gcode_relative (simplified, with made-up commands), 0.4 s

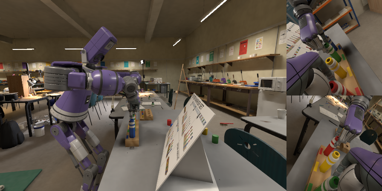R 455 -193 946, -1 -1 -100, 4 100 -1, 14, tips 14 25 124, 15 65 125, 7 44 67, -10 41 59. L 420 -36 945, 1 1 -100, -33 94 1, 14, tips 16 -26 124, 15 -66 125, 7 -44 66, -10 -41 58. Base. Camera 642 -903 1181, -17 97 -15, 99 17 -1

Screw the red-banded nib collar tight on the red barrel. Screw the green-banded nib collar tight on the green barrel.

T1 G91 G1 X0.0 Y-0.5 Z-0.3 A-0.5 B0.0 C-35.7 S0.0
T1 M100 (middle) 0.0 0.0 -1.4
T2 G91 G1 X1.1 Y-0.9 Z0.2 A0.0 B-0.1 C-35.1 S0.0
T2 M100 (middle) 0.0 -1.0 -1.5
T2 M100 (ring) 0.0 -1.1 -2.1
